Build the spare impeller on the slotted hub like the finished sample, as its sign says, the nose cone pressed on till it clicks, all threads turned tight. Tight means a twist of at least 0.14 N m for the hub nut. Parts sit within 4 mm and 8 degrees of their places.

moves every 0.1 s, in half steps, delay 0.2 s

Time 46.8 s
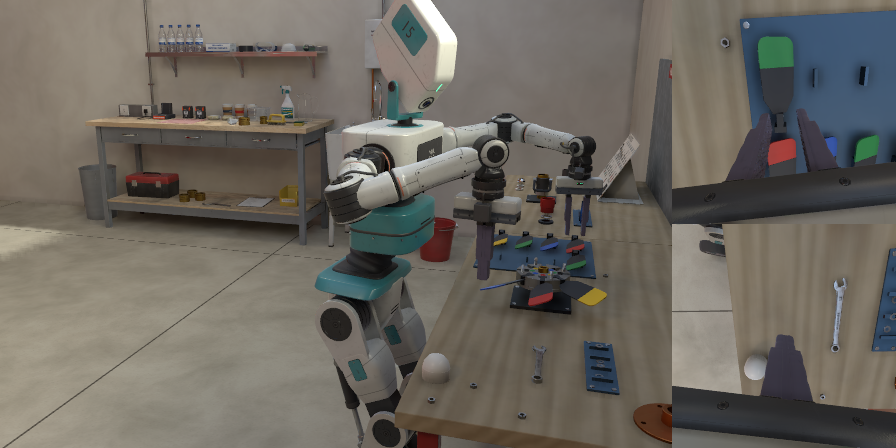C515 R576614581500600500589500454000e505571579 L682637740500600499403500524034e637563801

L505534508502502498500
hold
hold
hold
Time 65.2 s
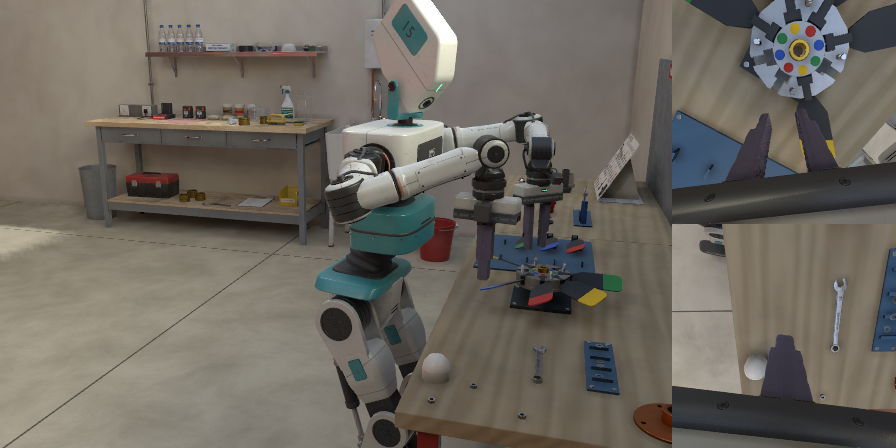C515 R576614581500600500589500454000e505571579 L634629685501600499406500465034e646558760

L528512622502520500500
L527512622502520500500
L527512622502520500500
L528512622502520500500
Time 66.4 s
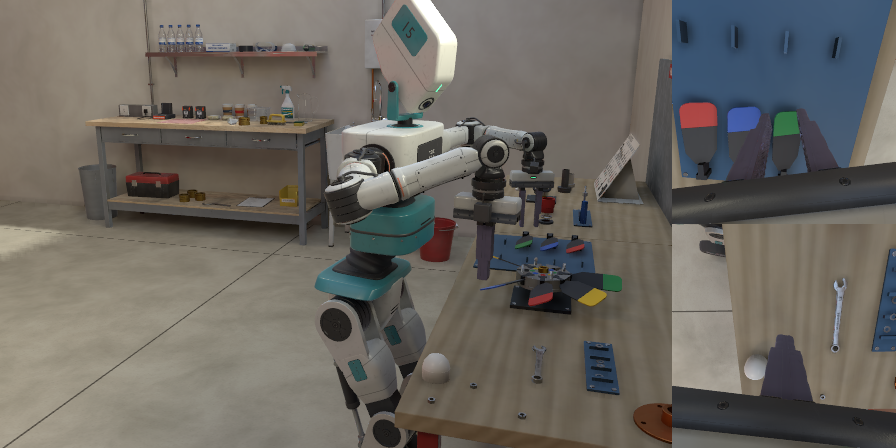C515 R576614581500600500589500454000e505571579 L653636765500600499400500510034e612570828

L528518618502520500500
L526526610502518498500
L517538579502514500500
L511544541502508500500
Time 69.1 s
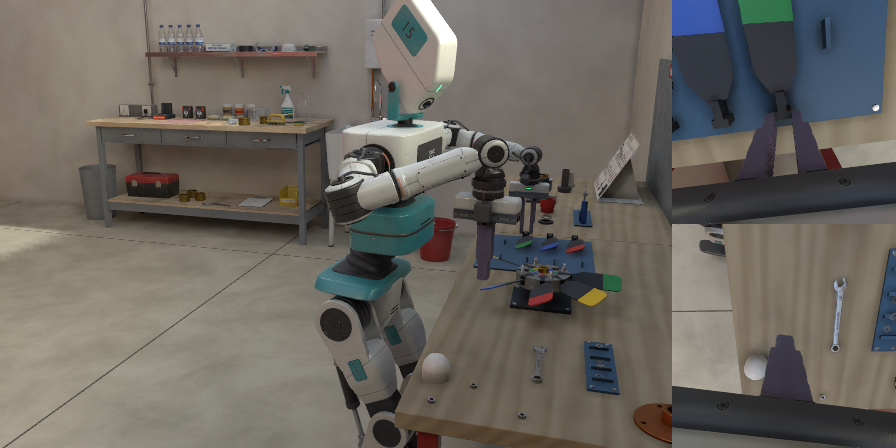C515 R576614581500600500589500454000e505571579 L663654803500600500405500532020e597572836

L495408484500504500500
L492400468500510500500
L484418439500520502500
L478444413500528502500
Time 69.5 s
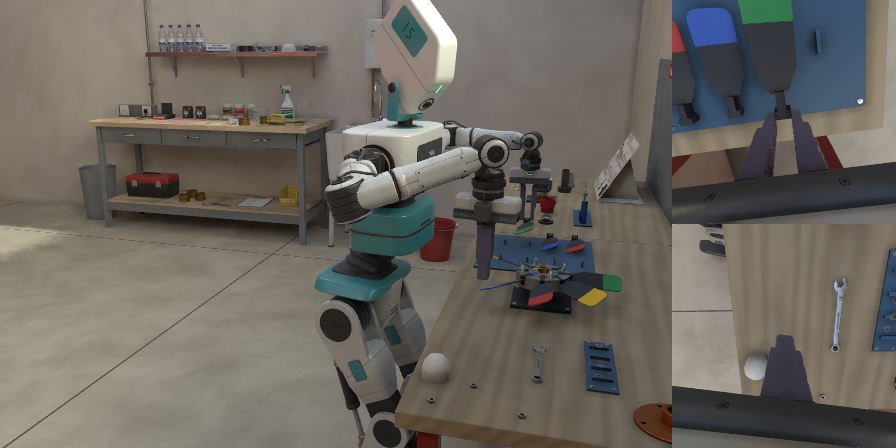C515 R576614581500600500589500454000e505571579 L662638801501600500406501534020e596573837

L475468395500534502500
L472486390498536500500
L470496388498536500500
L470498388498534502500e562482462
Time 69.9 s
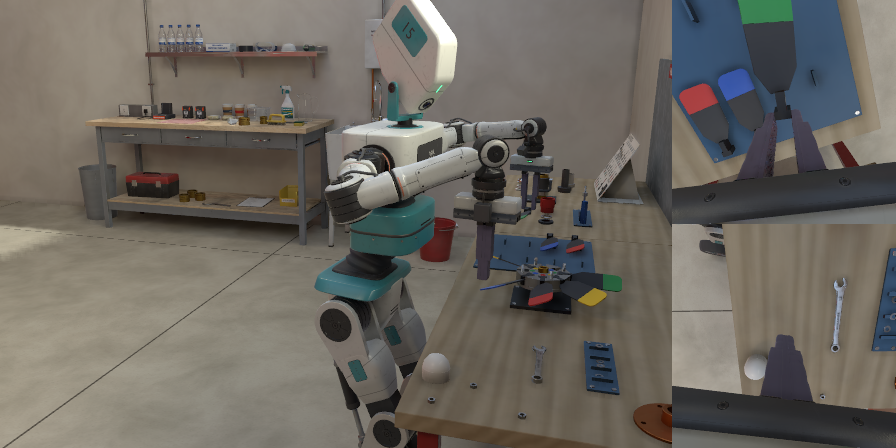C515 R576614581500600500589500454000e505571579 L657627781500600501416500554020e603571834

L470498388498534502500
L472498388498536500500
L470498388498536500500e570474435
L470496388498536500500e569466425
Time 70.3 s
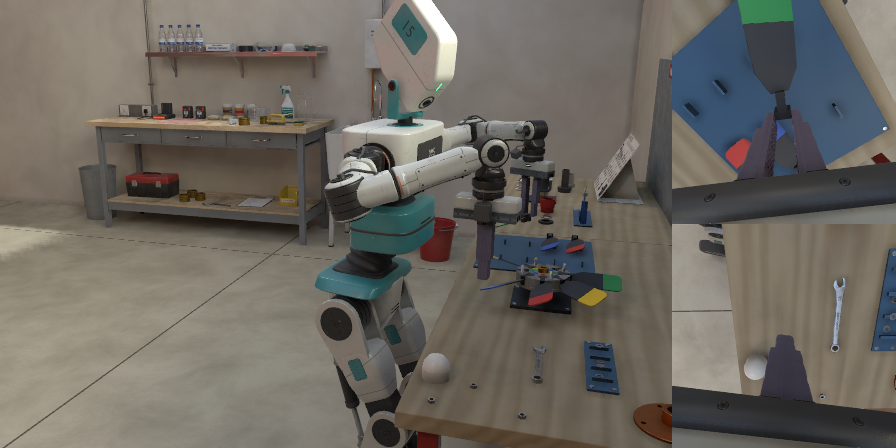C515 R576614581500600500589500454000e505570579 L651626757500600501433500574020e616568825

L472496388498536500500
L470498388498536502500
L470496388498536500500
L472496388498534500500
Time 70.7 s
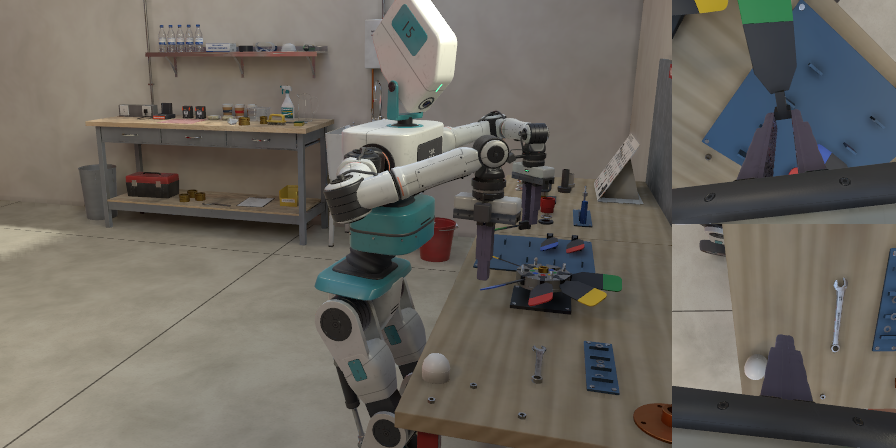C515 R576614581500600500589500454000e505570579 L644626732500600501456500590020e632562809

L472496388498534500500e539480391
L470498390498536500500
L470496390498536500500
L472496388498536500500
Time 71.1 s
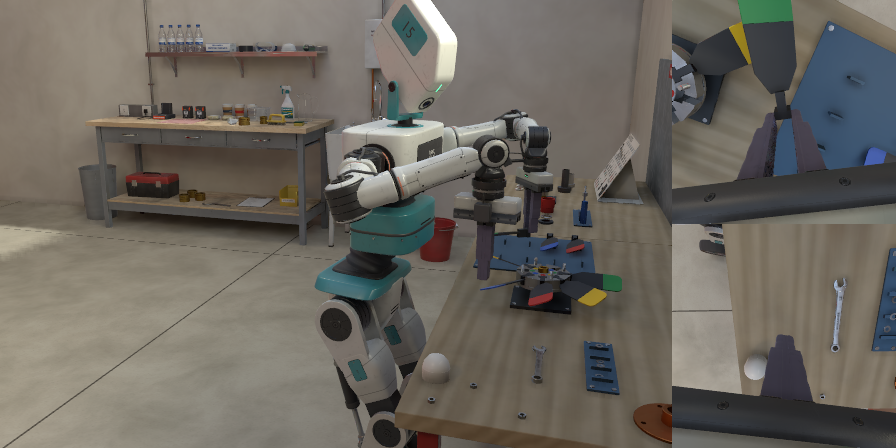C515 R576614581500600500589500454000e505571579 L637625707500600501482499598020e643559785

L472496388498536500500
L470498388498536500500
L472502388498536500500
L475512395498532498500
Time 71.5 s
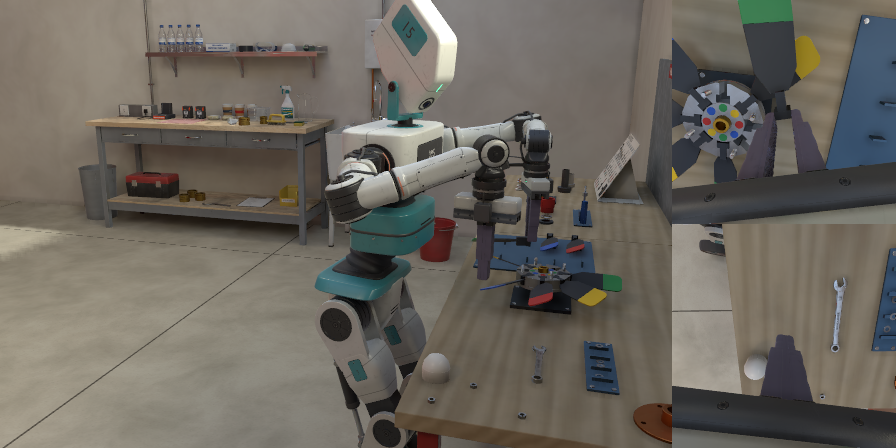C515 R576614581500600500589500454000e505571579 L631625683500600501509499600020e646557759

L481530425498524498500
L489542457498514500500
L499530482
hold
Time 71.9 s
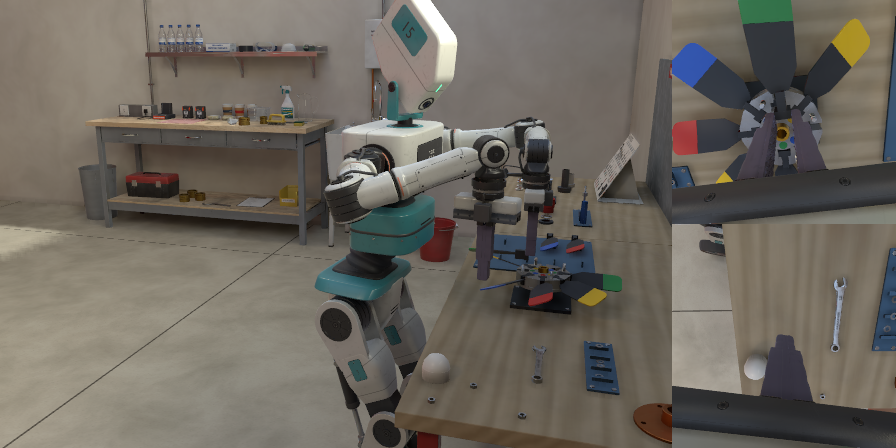C515 R576614580500600500589500454000e505571579 L625629663500600501530499595020e642560737

hold
hold
L502508502
L502516502500502500500
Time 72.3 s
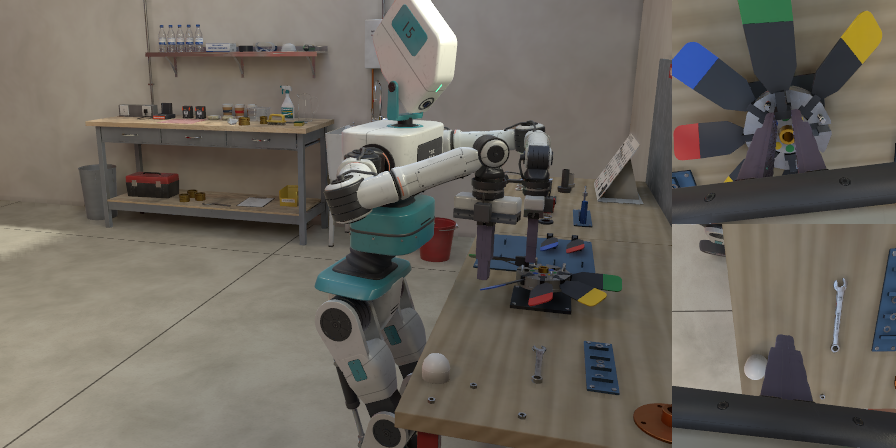C515 R576614581500600500589500454000e505571579 L625632662500600500531500595020e641562736

L500514502
hold
L500500500
hold
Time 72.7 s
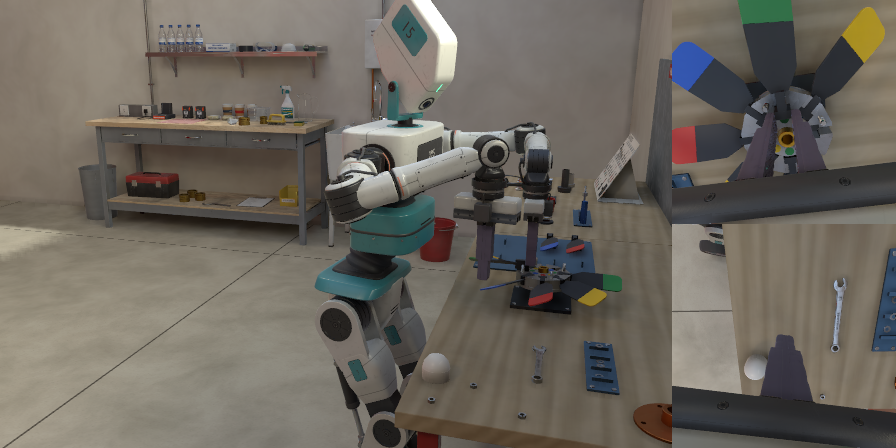C515 R576614581500600500589500454000e505571579 L625634662500600500532500595020e641563736

L500500500
L500504500e500494500
L500510500
L500512500
L500512500
L500510500
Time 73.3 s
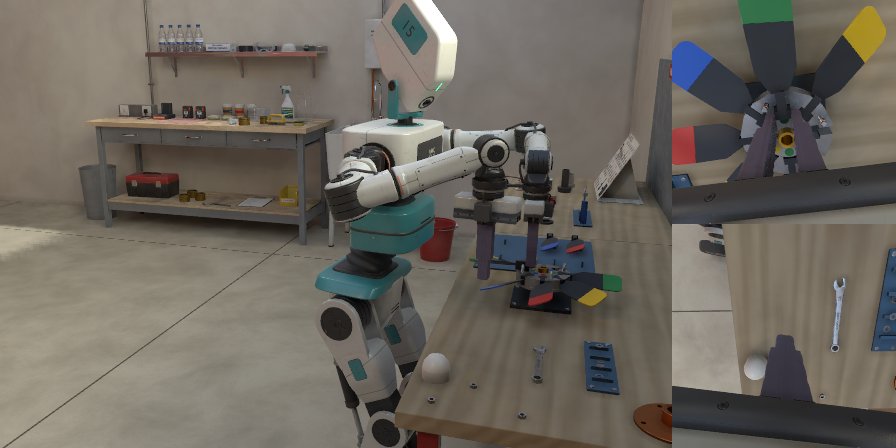C515 R576614581500600500589500454000e504570579 L625635662500600500532500595020e641563736

L500510500
L500510500
L500508500
hold
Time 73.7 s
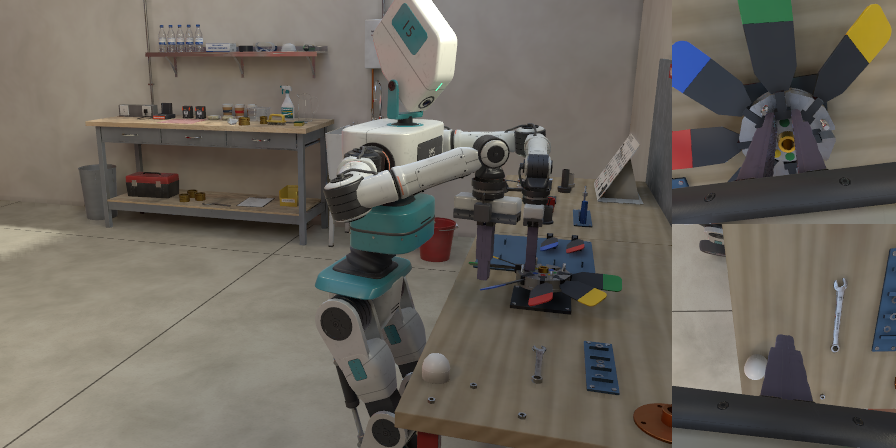C515 R576614581500600500589500454000e504570579 L625637662500600500532501595020e641564736

hold
hold
hold
L500502500500500500510
L500502500500500500507
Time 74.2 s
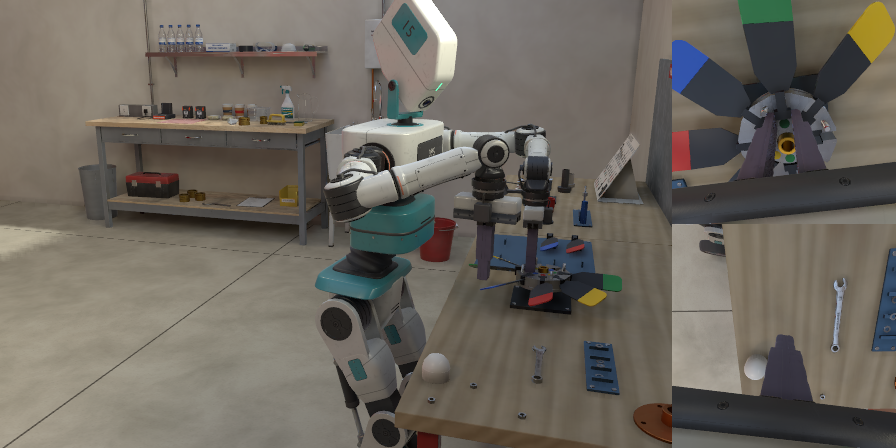C515 R576614581500600500589500454000e504570579 L625638662500600500532500595020e641565736

hold
hold
hold
hold
hold
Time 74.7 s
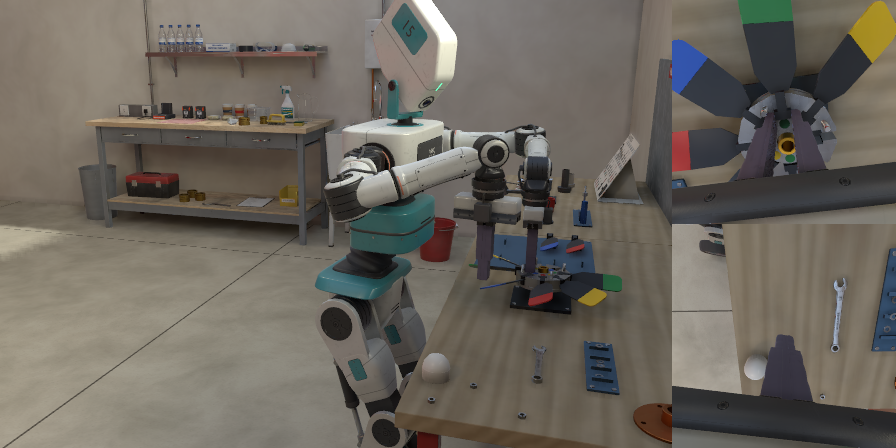C515 R576614581500600500589500454000e504570579 L625638662500600499532500595020e641565736

L500500500
hold
hold
L502468504500498500500
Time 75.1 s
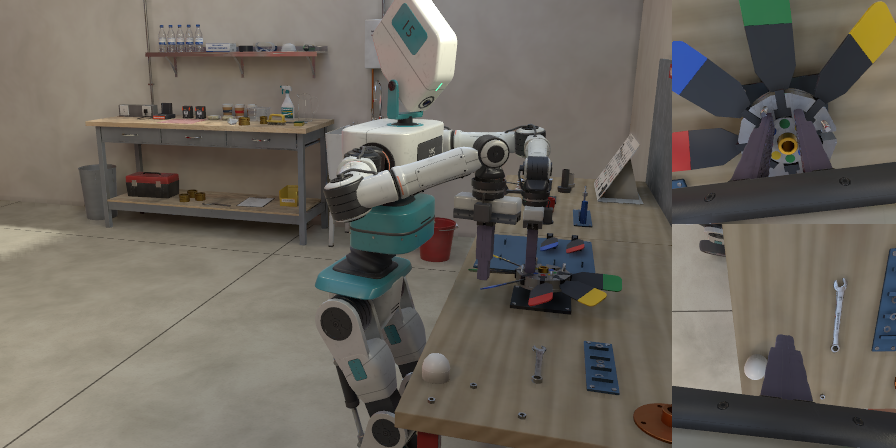C515 R576614581500600500589500454000e504570579 L625638662500600500532500595027e641565736

L507440516500494500507
L524450554500480500500
L539476598502468500500
L548496619500462500500
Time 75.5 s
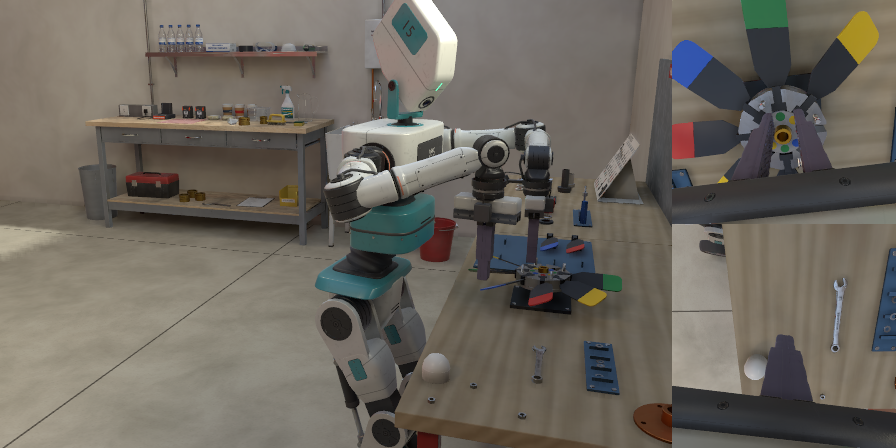C515 R576614580500600500589500454000e504570579 L626630665500600499528501596027e642561737

L548506621500460500500
L548510621502460502500
L548512621502460502500e490506619
L548512621502460500500e480506616
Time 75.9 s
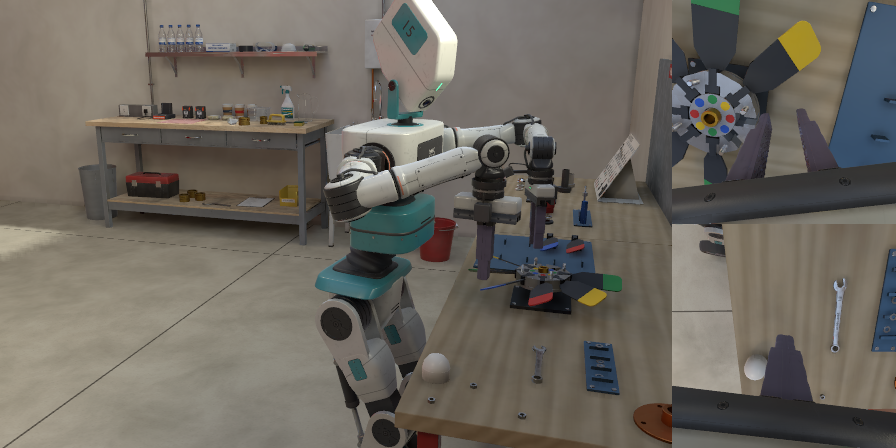C515 R576614581500600500589500454000e504570579 L637630690501600499500501600034e646560762

L548512619502460500500e470508614
L548512619502460500500e461510609
L548510619502460500500e455514601
L548510619502460500500e448516596
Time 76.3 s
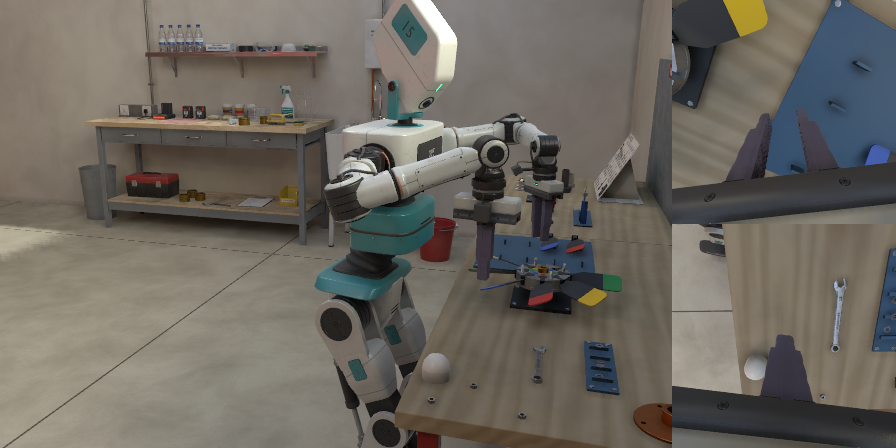C515 R576614581500600500589500454000e504570579 L648632717500600499469501595034e642562789

L548512621502460500500e444514586
L548512621502460500500e443512574
L548512619500460500500
L550510619500460500500
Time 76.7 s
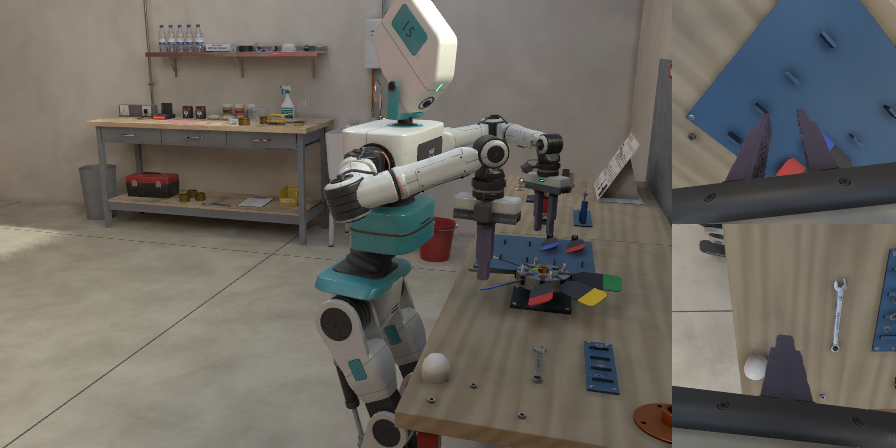C515 R576614581500600500589500454000e504570579 L659635743500600499442501581034e631565810

L550510619502460500500
L548512619502460500500
L548514619502462500500
L548516617502462500500
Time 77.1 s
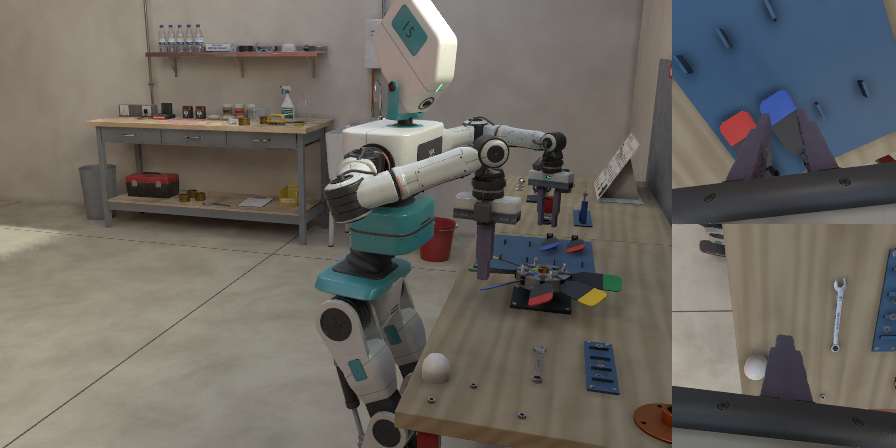C515 R576614581500600500589500454000e505570579 L670637769500600499420500560034e619568823

L546524609502464500500
L533538578502474498500
L517546543502486498500
L507532516502494498500
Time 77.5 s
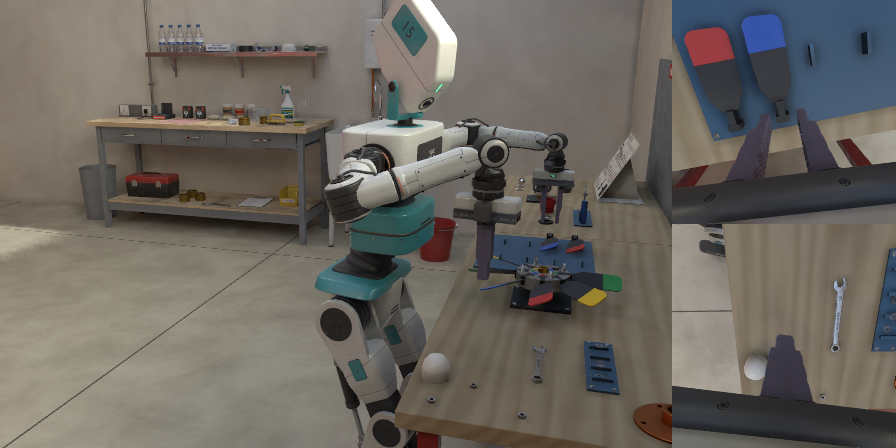C515 R576614581500600500589500454000e505570579 L680642794499600499406499535034e613570827

hold
hold
hold
hold
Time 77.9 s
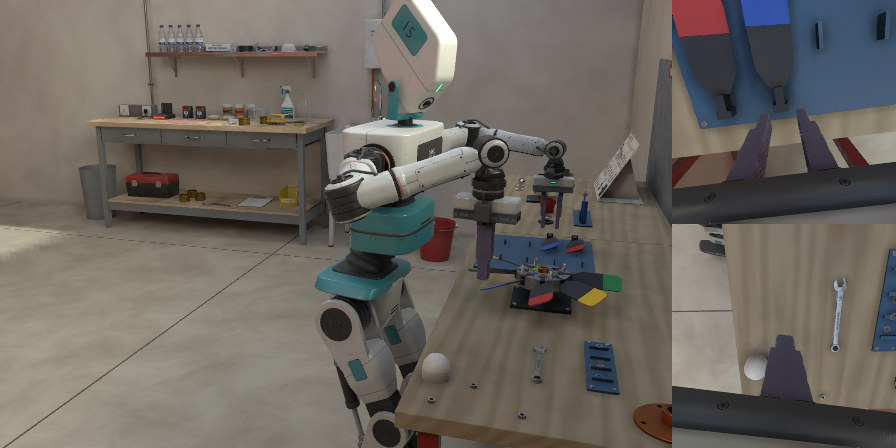C515 R576614581500600500589500454000e505570579 L681647797500600500405500531034e613571828

hold
L502512498
L504524496
L504528498
L502524500
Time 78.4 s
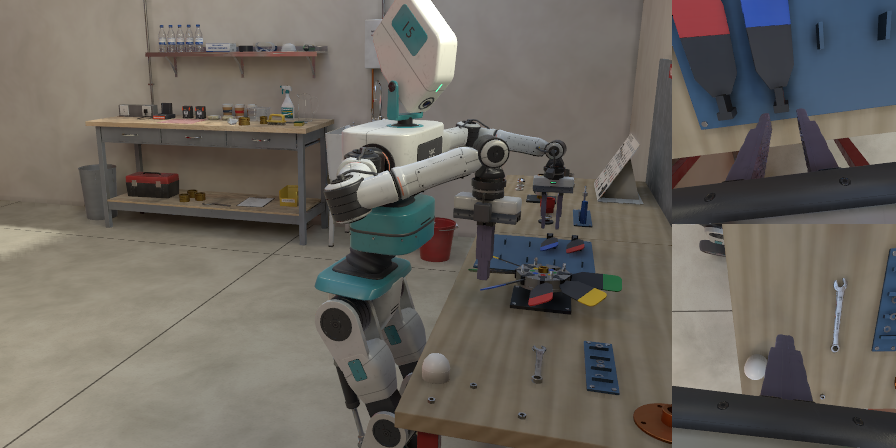C515 R576614581500600500589500454000e505570579 L682648797500600500405500531034e613571827

L500516500
hold
hold
L500500500500500500466
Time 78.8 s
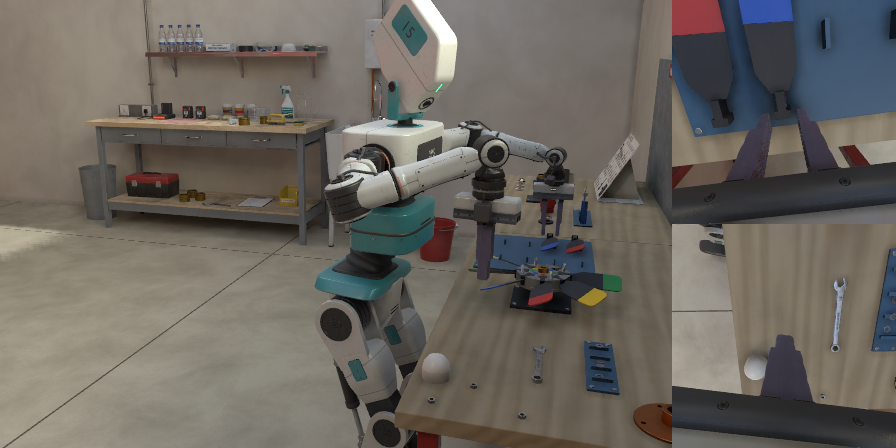C515 R576614581500600500589500454000e505570579 L682653797500600500405500531034e614571827

hold
hold
hold
hold
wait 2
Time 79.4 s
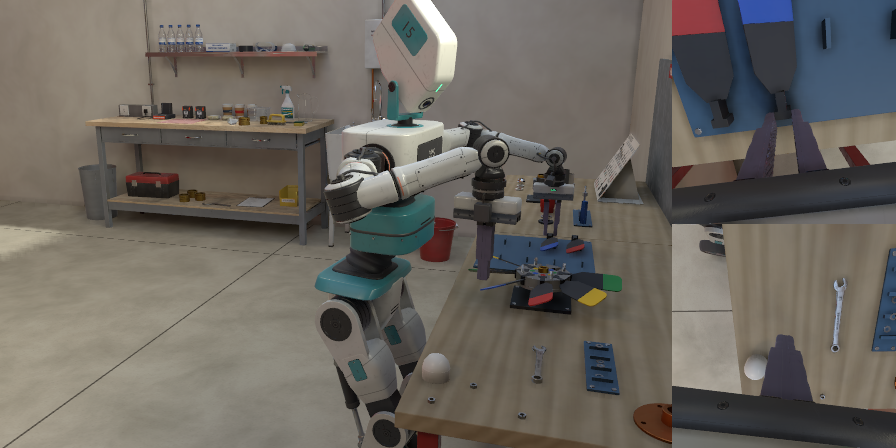C515 R576614581500600500589500454000e505570579 L682654797500600500405500531020e614571827

hold
L500468500
L500434498
L497412486500494500500
L490406471500486500500
L482420443500470502500
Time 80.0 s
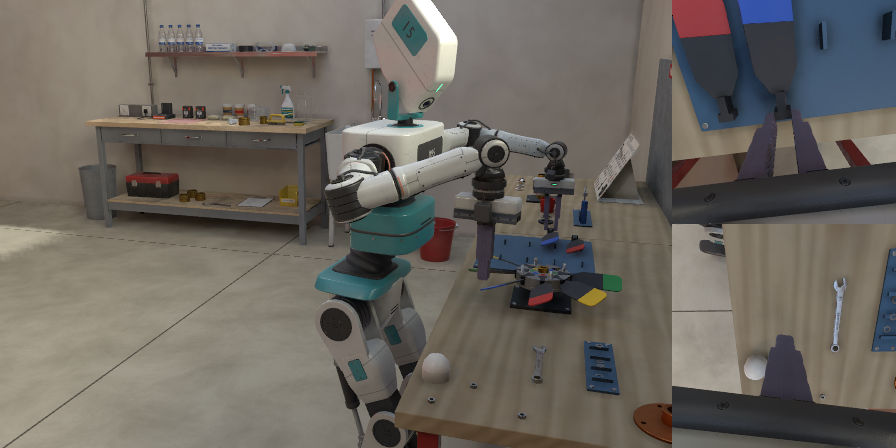C515 R576614581500600500589500454000e505570579 L682647797500600500405500531020e614571827

L474444416500458502500e521486483
L471470400500452502500e527486478
L469486396498448500500e528488476
L469494394498446500500e532486472
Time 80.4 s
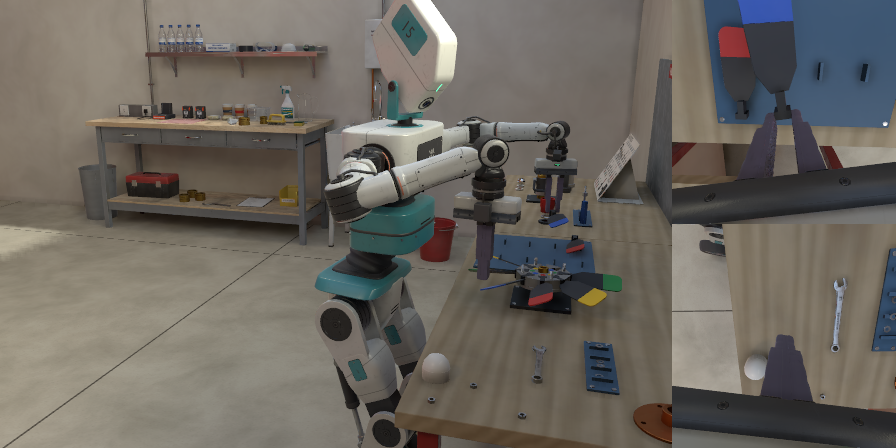C515 R576614581500600500589500454000e505570579 L678630785500600501401500511020e616569826

L468496392498444500500
L468496392498444500500
L467496394498446500500
L467496394498446500500
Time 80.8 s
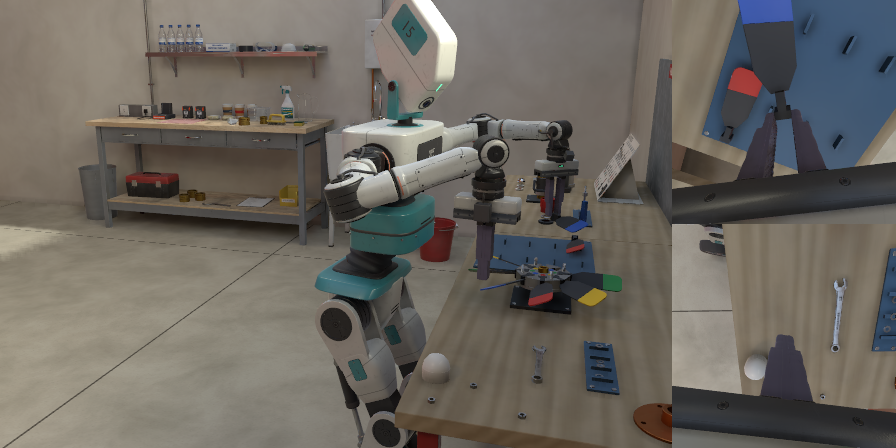C515 R576614581500600500589500454000e505570579 L671627762501600501404501471020e623565819

L469496394498446500500
L469496394498446500500
L467496394498444500500e541480425
L467496394498444500500
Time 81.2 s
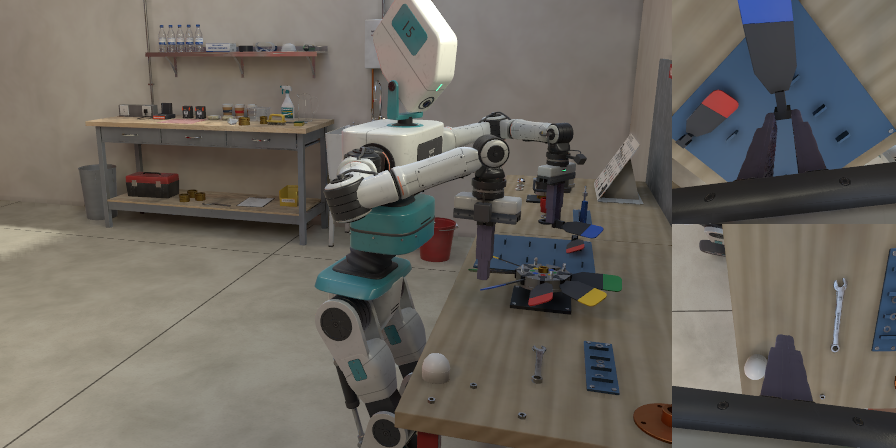C515 R576614581500600500589500454000e505570579 L664627738500600501424501435020e633563807

L469496394498446500500
L468496392498446500500
L469496394498446500500
L469496394498446500500
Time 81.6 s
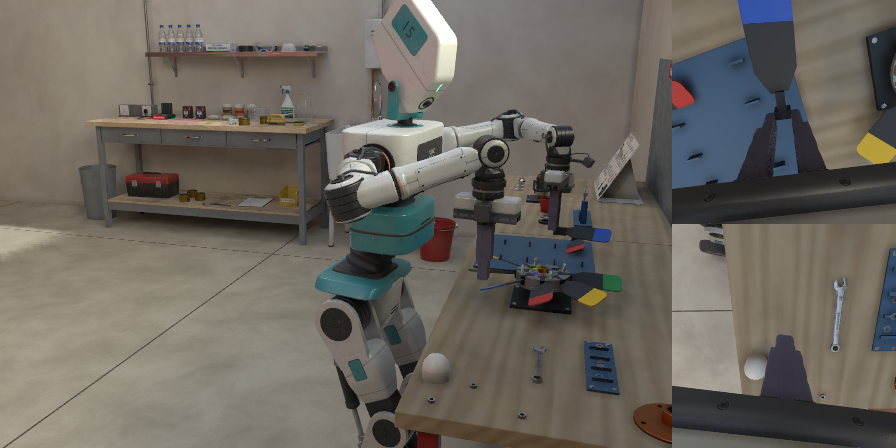C515 R576614581500600500589500454000e505570579 L656626715500600501456501410020e642559788

L469496394498444500500e509484397
L469496394500444498500e501484396
L469496394500446498500e493488398
L469502394498448500500e487496399
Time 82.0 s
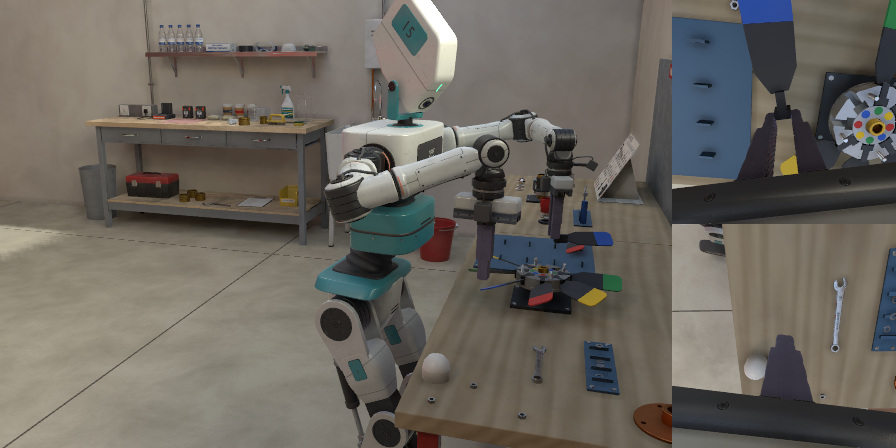C515 R576614581500600500589500454000e505570579 L649625691499600500497500400020e646557766

L471510402498450500500e481500405
L479528429498464498500
L487540461498480498500
L495530486498490500500
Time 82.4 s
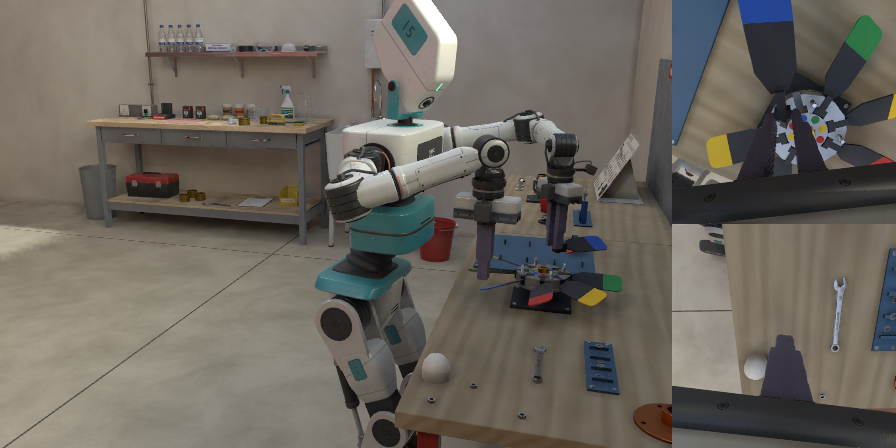C515 R576614581500600500589500454000e505570579 L642626668499600501536501407020e643555743

hold
hold
hold
L504508500500502498500
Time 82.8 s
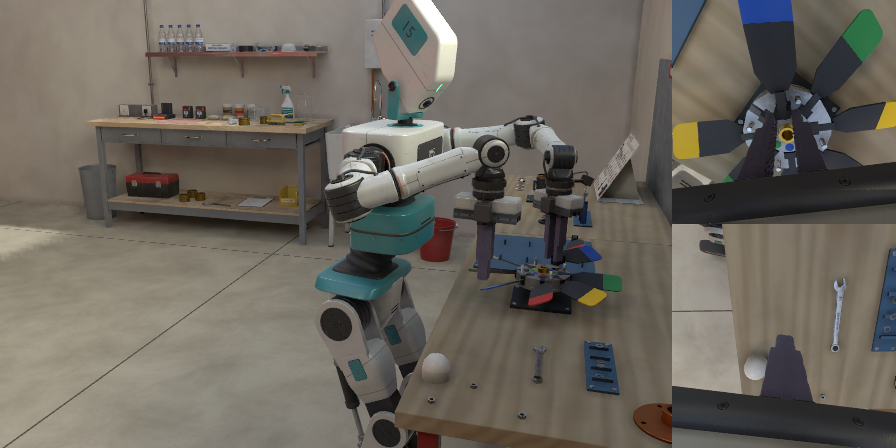C515 R576614581500600500589500454000e505570579 L640631663500600500545500411020e642558738

L504516500
L502514500
hold
hold
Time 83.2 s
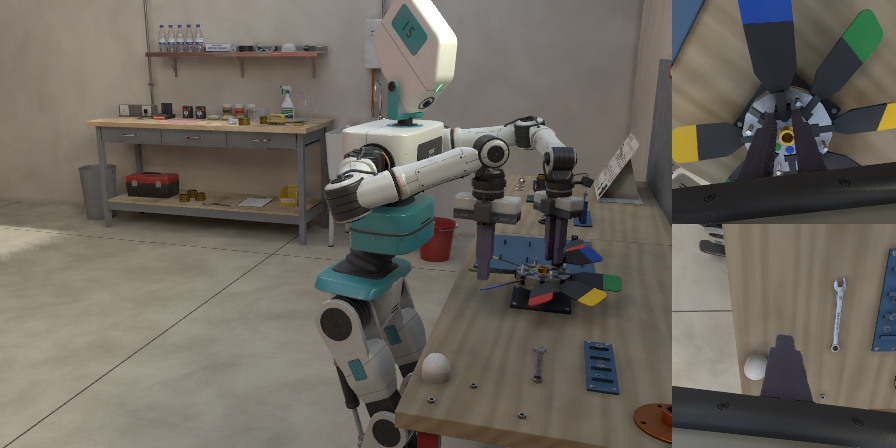C515 R576614581500600500589500454000e505570579 L641633663500600500544500410020e642559738

hold
L500502500
L500506500
L500510502
L500510500
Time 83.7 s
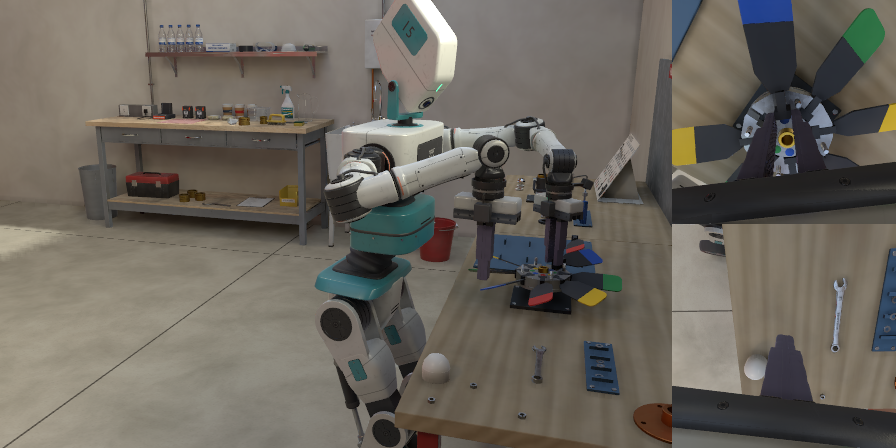C515 R576614581500600500589500454000e505570579 L641634663500600500544499410020e642559738

L502512500
L500512500
L500512502
L500510502
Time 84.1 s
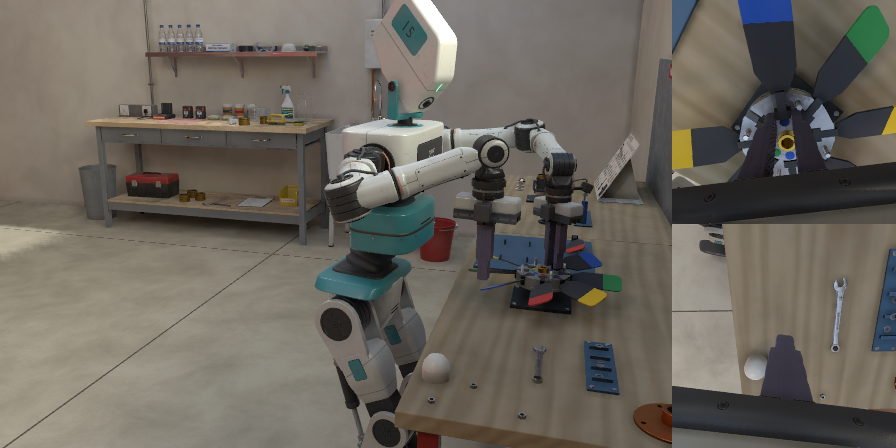C515 R576614581500600500589500454000e505570579 L641637663500600499544499410020e642560738

hold
hold
L502500500502500500510
L502500500502500500507
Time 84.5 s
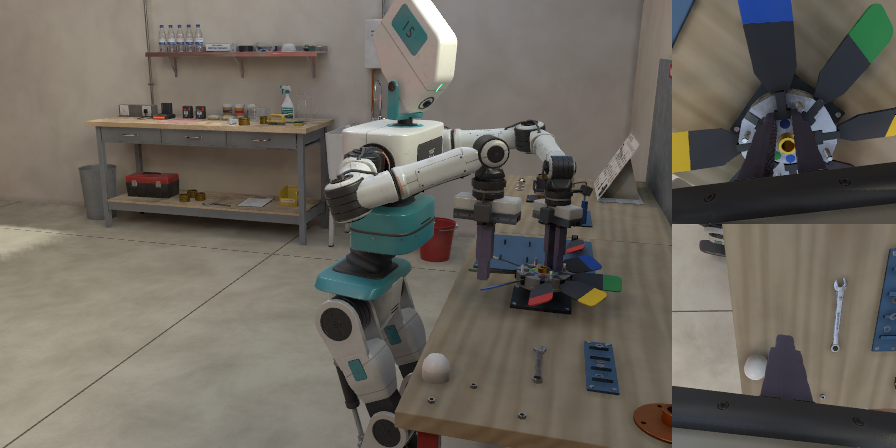C515 R576614581500600500589500454000e505570579 L641638663500600499544499410020e642561738

hold
hold
hold
hold
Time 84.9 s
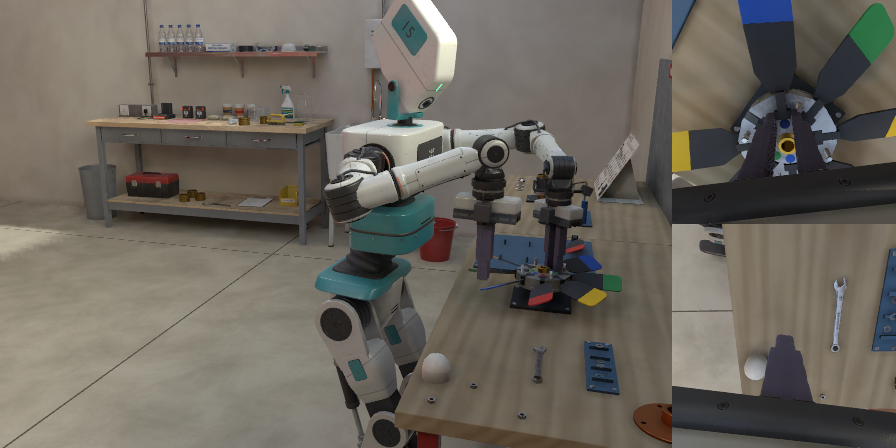C515 R576614581500600500589500454000e505570579 L641638663500600500544500410025e642561738

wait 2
L500470502
L505444514500498500507
L522450553500492500500
L542474591500484502500
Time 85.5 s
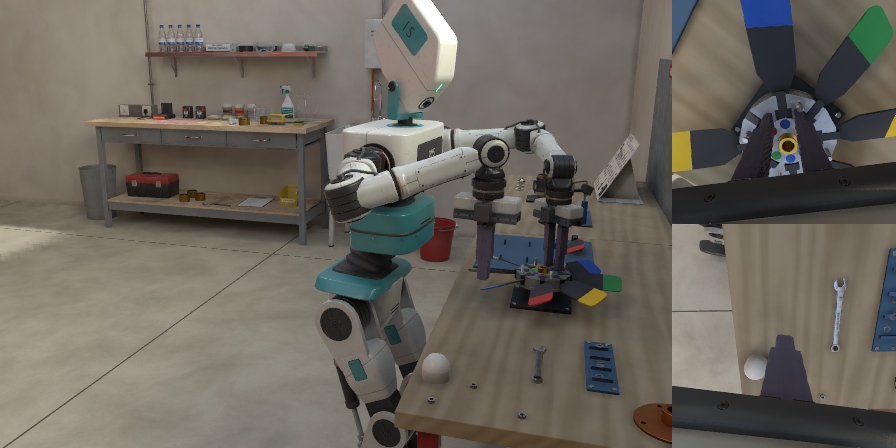C515 R576614581500600500589500454000e505570579 L641636663500600500544500410027e642560738

L552494611500480502500
L552506615500480500500
L552510615500480500500
L552510613500480502500
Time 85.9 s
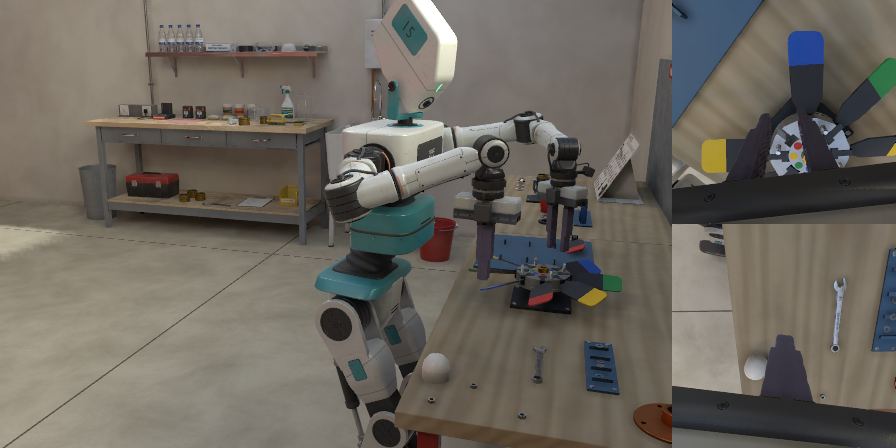C515 R576614581500600500589500454000e505570579 L649629680500600500553500415034e645556755

L552512613502480502500
L552512615502480500500
L552512615502480500500e476506586
L552512613502480500500e471506580
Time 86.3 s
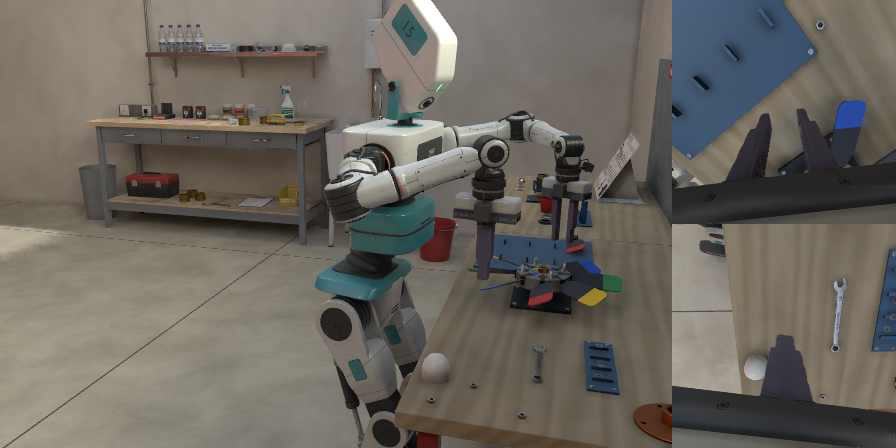C515 R576614581500600500589500454000e504570579 L660631705500600499566500425034e644559779

L552510613502480500500e471510570
L552510613502480500500e467512568
L554510613500480500500e468512558
L552512615500478500500e469510550
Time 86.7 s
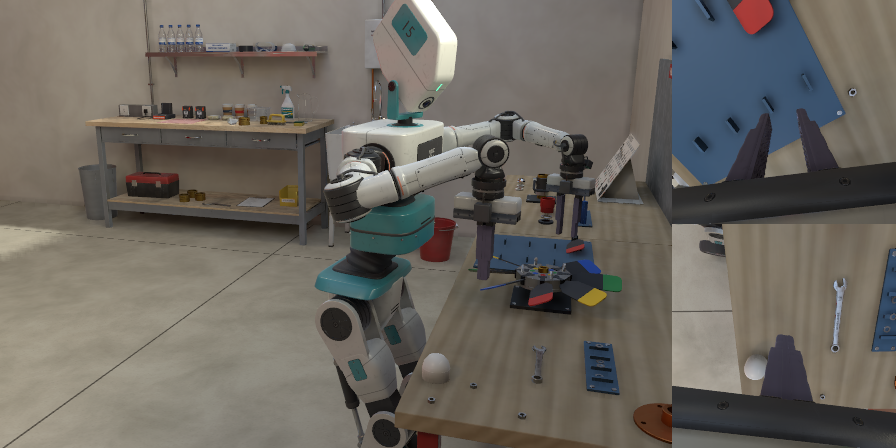C515 R576614581500600500589500454000e504570579 L672634730500600500576500436034e638561798

L552512615502478500500
L552510613502480498500
L552512613502480498500
L552514613502480500500
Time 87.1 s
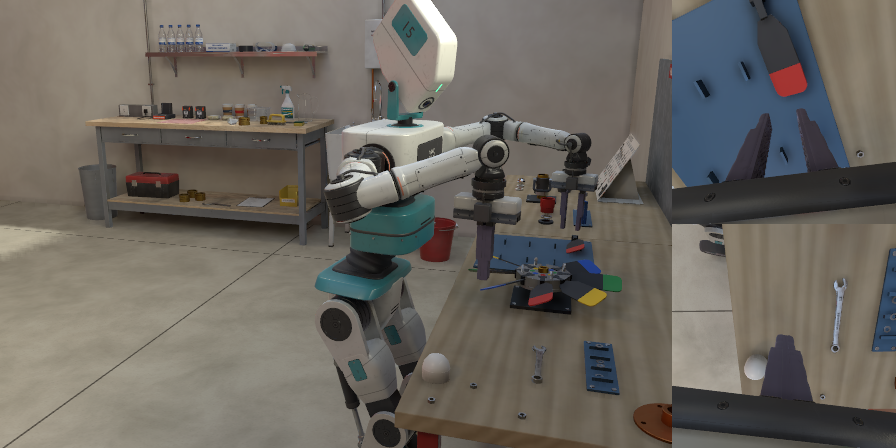C515 R576614581500600500589500454000e505570579 L684636756499600499586500449034e632564809

L552518611502480500500
L549524603500482498500
L535536572500488498500
L519546537502494500500
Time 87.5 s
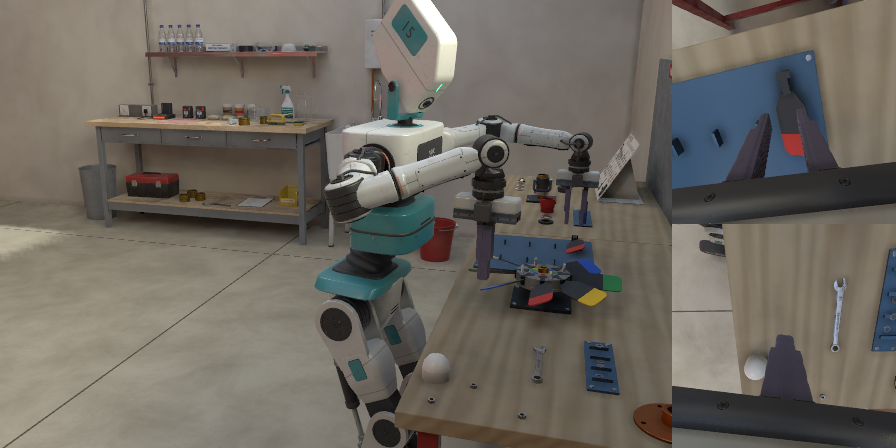C515 R576614581500600500589500454000e505570579 L695639780499600500593501463034e629566813

L509532511
L502510502
L500500500
hold
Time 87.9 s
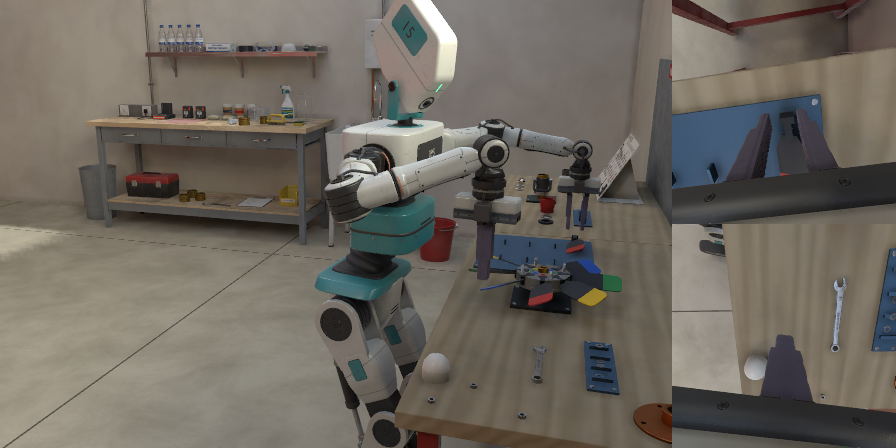C515 R576614581500600500589500454000e505570579 L701647791499600500595501468034e630569812

L502502498
L502512498
L502524496
L502528498
